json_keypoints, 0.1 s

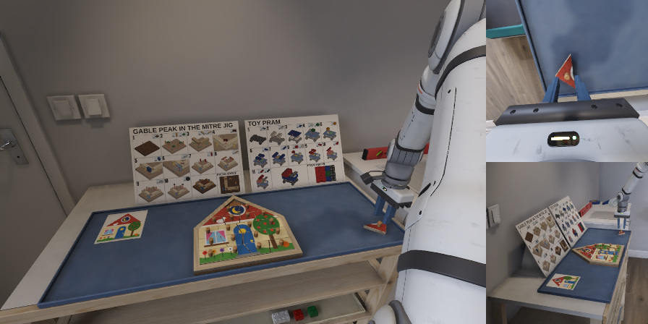R 492 -362 60, -1 -1 -100, 100 -2 -1, 30. Camera 22 165 548, 87 -15 -47, -17 -98 -1
{"arm": {"points": [493.1, -361.0, 180.5, 467.3, -361.2, 60.7, 517.2, -362.3, 60.3]}}

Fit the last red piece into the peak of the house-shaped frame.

{"arm": {"points": [493.3, -360.6, 178.0, 467.5, -360.9, 58.2, 517.4, -362.0, 57.8]}}
